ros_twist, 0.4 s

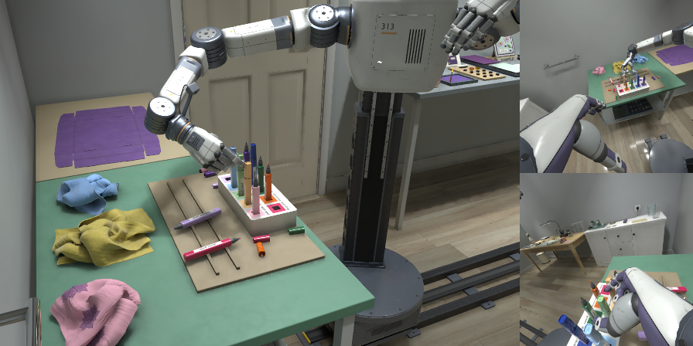R 451 -432 960, -38 68 -62, 86 50 2, 33, tips 15 14 124, 15 80 126, 6 43 73, -10 41 63, -22 40 58. L 401 79 1254, -31 -16 -94, -60 80 6, 96, tips 15 12 123, 21 -106 124, 4 -106 125, -13 -107 122, -28 -104 102. Base. Camera 1503 -284 1456, -89 -8 -45, -9 100 0

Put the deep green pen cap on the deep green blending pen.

right_twist: {linear: {x: 0.001, y: 0.004, z: 0.028}, angular: {x: -0.01, y: -0.02, z: 0.03}}
right_gripper: {position: 0.033}
right_thumb: {thumb_x: 0.000, thumb_y: 0.000, thumb_z: 0.000}
right_index: {index_x: 0.000, index_y: 0.000, index_z: 0.000}
right_middle: {middle_x: 0.001, middle_y: 0.000, middle_z: 0.003}
right_ring: {ring_x: 0.000, ring_y: -0.001, ring_z: 0.005}
right_little: {little_x: 0.002, little_y: -0.002, little_z: 0.004}
left_twist: {linear: {x: 0.000, y: 0.000, z: 0.000}, angular: {x: 0.00, y: 0.00, z: 0.00}}
left_gripper: {position: 0.096}
left_thumb: {thumb_x: 0.000, thumb_y: 0.000, thumb_z: 0.000}
left_index: {index_x: 0.000, index_y: 0.000, index_z: 0.000}
left_middle: {middle_x: 0.000, middle_y: 0.000, middle_z: 0.000}
left_ring: {ring_x: 0.000, ring_y: 0.000, ring_z: 0.000}
left_little: {little_x: 0.000, little_y: 0.000, little_z: 0.000}
cmd_vel: {linear: {x: 0.000, y: 0.000}, angular: {z: 0.000}}
